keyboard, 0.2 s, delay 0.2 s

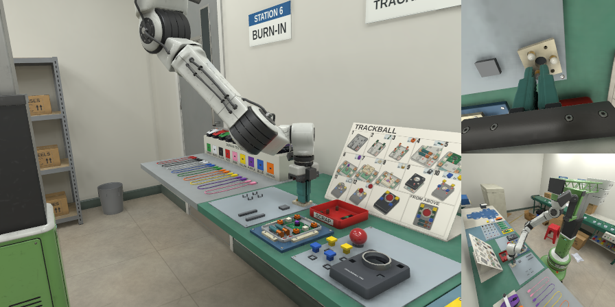R 233 413 1087, 0 100 0, 87 0 50, 9. Base. Camera 440, -1 22 98, 100 5 0

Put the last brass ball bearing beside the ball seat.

> f3 x9
